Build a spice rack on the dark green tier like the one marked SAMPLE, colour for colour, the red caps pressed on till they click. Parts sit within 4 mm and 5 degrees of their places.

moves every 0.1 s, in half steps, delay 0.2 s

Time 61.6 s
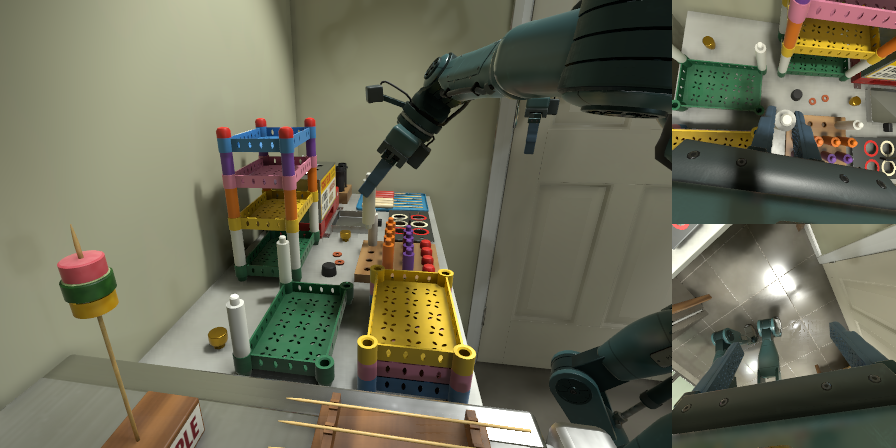C521 R626536474499600500548500588110e696493502 L514540390445582518532500595021e557491303

L483490385
L485498386
L485510386
L483528389
L486542394
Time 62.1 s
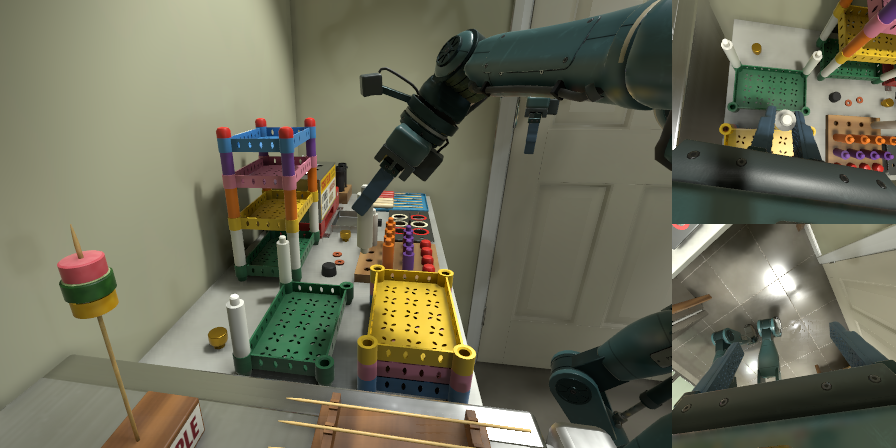C521 R626536474499600500548500588110e696493502 L510538358446582518532500595021e570496277

L487550408
L490552424
L492544446
L494530464
L496514482
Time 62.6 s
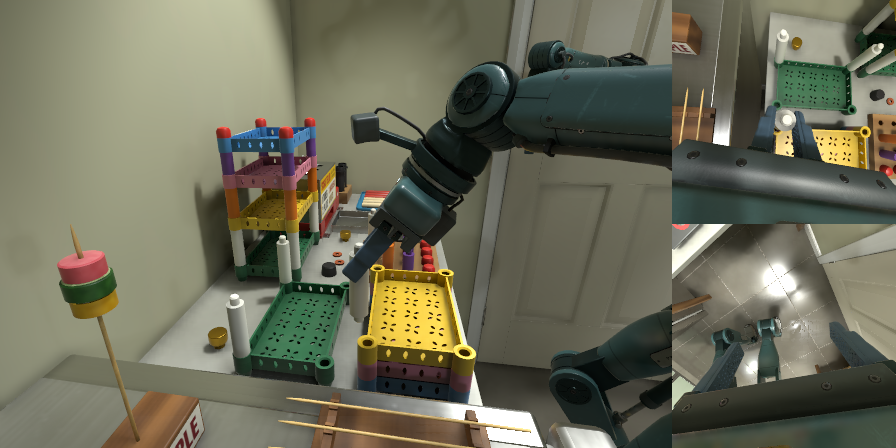C521 R626536474499600500548500588110e696493502 L507550333446582518532500595021e583502264

L500504496
hold
hold
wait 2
L485506512
L472516524e471492526
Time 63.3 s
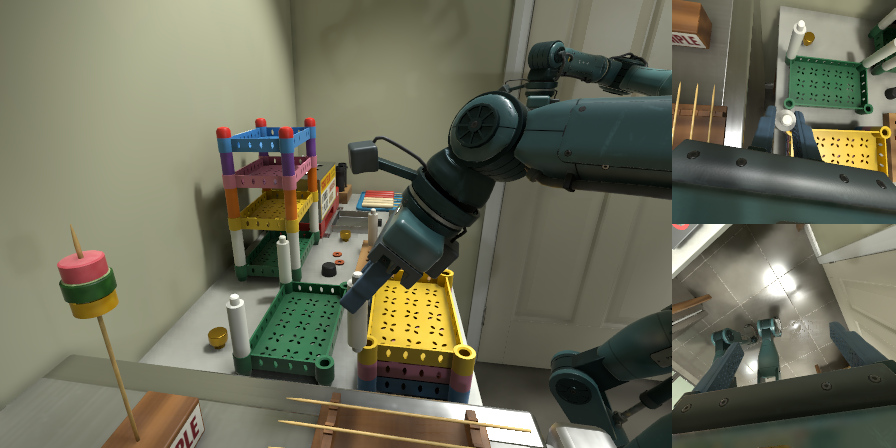C521 R626536474499600500548500588110e696493502 L507553330446582518532500595021e584502263

L459530536e458488540
L453538540
L465542530
L486542514
L497532503
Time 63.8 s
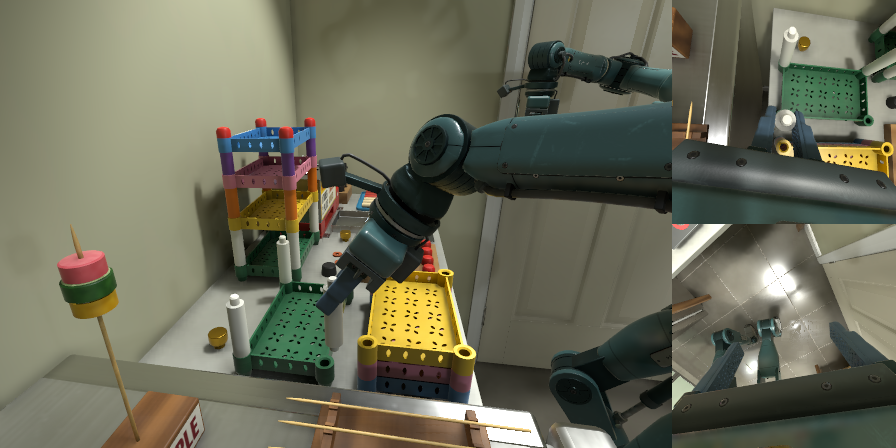C521 R626536474499600500548500588110e696493502 L497560338446582518532500595021e574501272

L500524500
L500522500
L500518500
L501510498
hold
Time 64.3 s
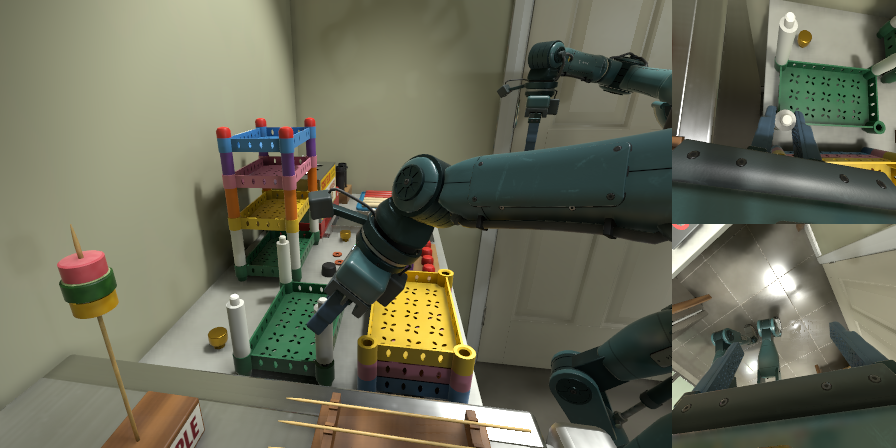C521 R626536474499600500548500588110e696493502 L496568339446582518532500595021e573503274

hold
L500502500500500500510
L500500500
hold
L500494500
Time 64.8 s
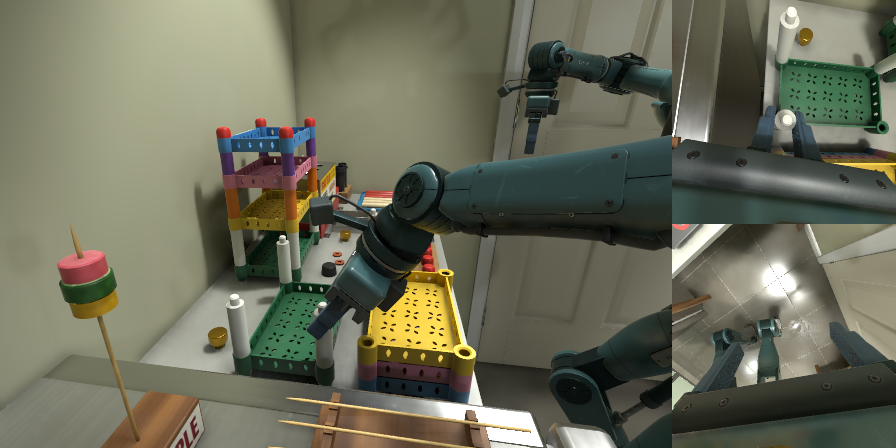C521 R626536474499600500548500588110e696493502 L497568339446582518532500595031e573503274

L507482498
L518470498
L533454504
L546440515
L559442541
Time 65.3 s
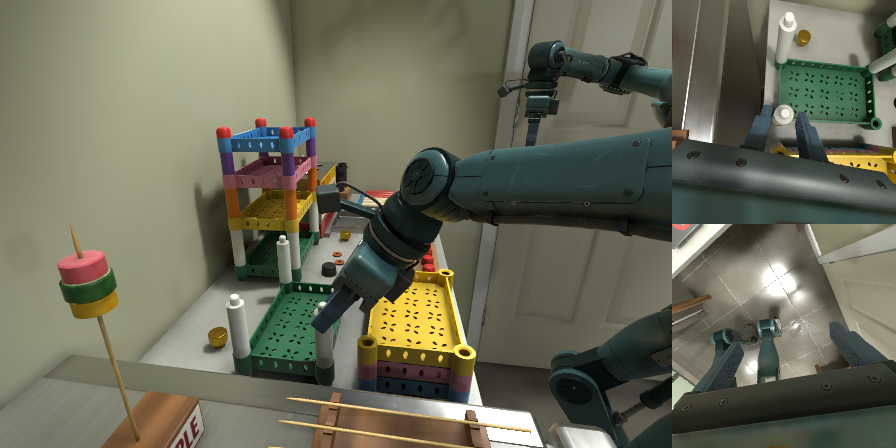C521 R626536474499600500548500588110e696493502 L500562339446582518532500595031e575502271

L567454567
L563468589e463482542
L554476603e449476562
L540490611e440480580
L528502615e439488595
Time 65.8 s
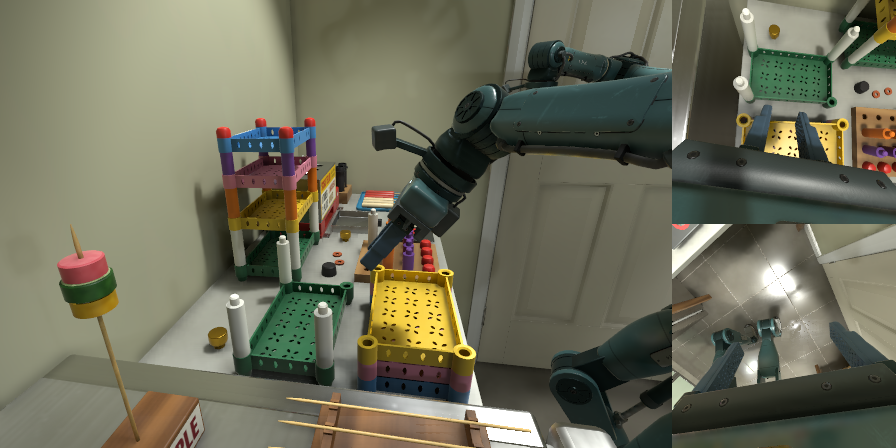C521 R626536474499600500548500588110e696492502 L517550358445582518532500595031e570498277

L518512620501500498500e443490607
L513518620e451494614
L511516621e462498620
L509516619
L509516619
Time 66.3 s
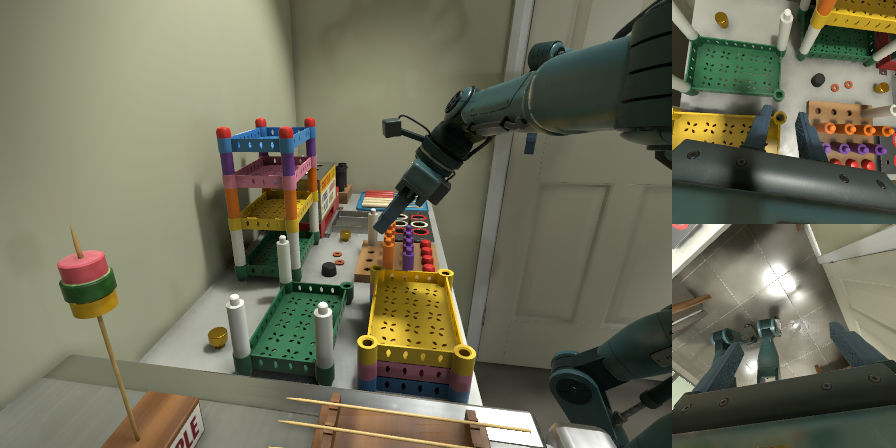C521 R626536474499600500548500588110e696493502 L522553390446582518531500595031e556495307

L511516621
L511518621
L509516619e513510616
L508514610
L508514599
